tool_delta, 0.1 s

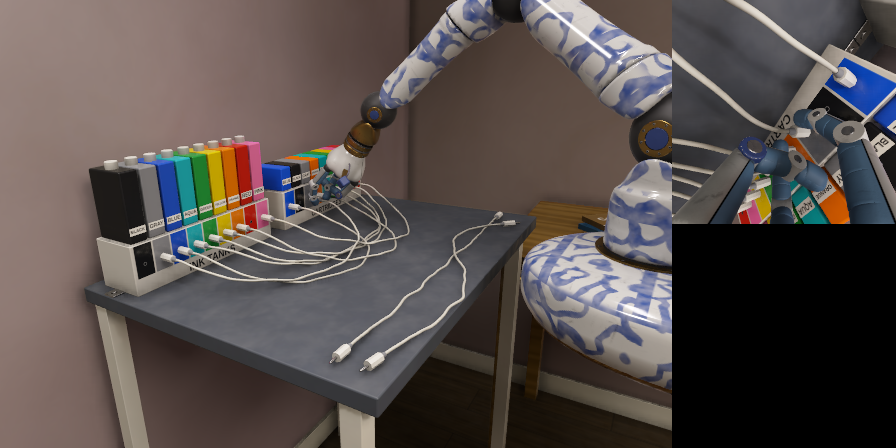R -37 299 1100, -48 82 32, -68 -57 45, 32, tips 0 29 103, 19 8 148, -22 8 148. Base. Camera 352, -1 31 95, 100 4 0

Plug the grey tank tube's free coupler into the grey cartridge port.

R500500500500500500498t500500500i501501499m502498498 B500500500
